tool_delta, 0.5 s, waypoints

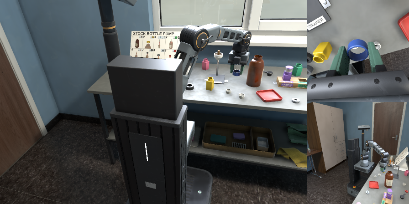R 424 559 1142, 0 100 0, 87 0 -50, 40. Base. Camera 682, -4 54 84, 100 7 0

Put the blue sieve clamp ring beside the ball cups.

R495509592499500529461
